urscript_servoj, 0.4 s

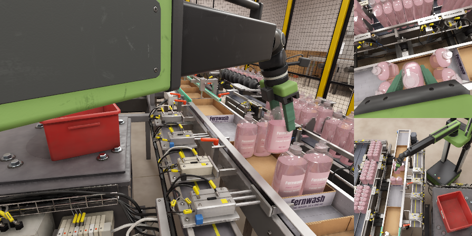R joints 5 323 -16 -73 43, 961 -142 187, 28 -28 -92, -71 -71 0, 48. Torso joints 822. Camera 265 -194 425, 78 51 -36, 55 -83 3
servoj([0.0840, 0.323, -0.2716, -1.2675, 0.7437])
rq_move(143)
set_torso([0.822])

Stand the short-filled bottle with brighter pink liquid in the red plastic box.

servoj([0.0838, 0.322, -0.2731, -1.2659, 0.7442])
rq_move(157)
set_torso([0.870])
